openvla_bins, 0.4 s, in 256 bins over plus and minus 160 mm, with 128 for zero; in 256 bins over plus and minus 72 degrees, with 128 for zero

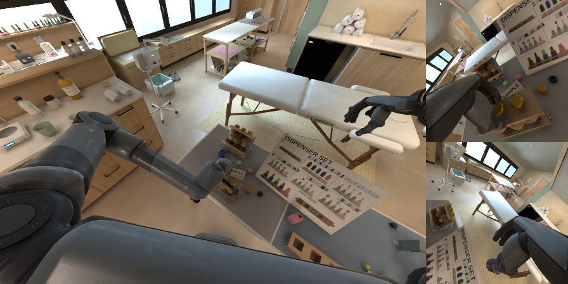R 464 -55 461, 0 60 80, 8 -79 60, 40, tips 16 19 124, 26 75 124, 6 75 125, -13 40 67. L 57 157 662, 1 61 79, -45 71 -54, 35, tips 17 -21 123, 26 -73 125, 6 -73 124, -13 -40 67. Base. Camera 1650, 0 -61 -79

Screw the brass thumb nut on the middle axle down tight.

128 128 128 128 128 128 107 128 128 128 128 128 128 128 128 128 128 128 128 128 128 128 128 110 104 76 128 127 128 128 129 128 128 129 128 128 128 127 128 128 128
